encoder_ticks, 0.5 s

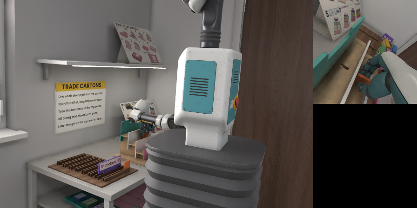R joints 31 28 56 -16 -75 87, 499 -603 138, 15 -9 -98, -7 -99 8, 13, tips 15 33 124, 23 61 125, 6 61 125, -10 40 66, -21 39 59. Torso joints 451. Base. Camera -242 906 575, 40 -90 -15, -91 -41 6
2399,2372,2683,1866,1193,3035,13,15,33,124,23,61,125,6,61,125,-10,40,66,-21,39,59,451,0,0,2048

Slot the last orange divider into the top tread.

2399,2379,2707,1874,1171,3025,13,15,33,124,23,61,125,6,61,125,-10,40,66,-21,39,59,451,0,0,2048
